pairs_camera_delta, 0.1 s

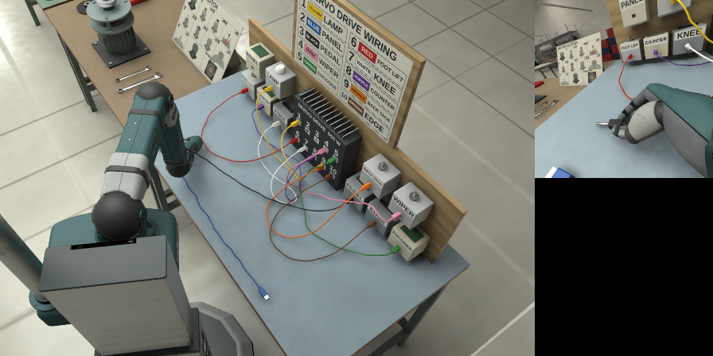R -311 -138 1775, -50 -17 85, 81 -44 39, 3, tips 15 33 124, 16 59 125, 7 43 70. Base. Camera 2158, 0 -59 -80

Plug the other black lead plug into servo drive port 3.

position x=-1 y=+1 z=+1 rotation rx=-0.2 ry=+0.0 rz=+0.0 grip=-3 thumb thumb_x=+1 thumb_y=+14 thumb_z=-5 index index_x=+2 index_y=-14 index_z=-5 middle middle_x=+0 middle_y=+0 middle_z=-2
